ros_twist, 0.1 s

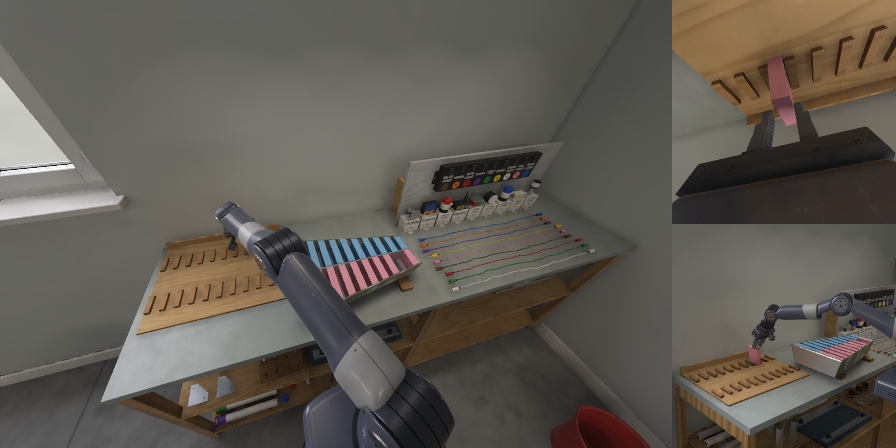R 772 313 116, 50 0 -87, -1 100 -1, 31. Base. Camera 24 133 760, 73 -20 -65, -26 -97 0

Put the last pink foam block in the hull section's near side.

twist: {linear: {x: -0.002, y: 0.003, z: -0.054}, angular: {x: 0.00, y: 0.00, z: 0.00}}
gripper: {position: 0.028}
cmd_vel: {linear: {x: 0.000, y: 0.000}, angular: {z: 0.00}}
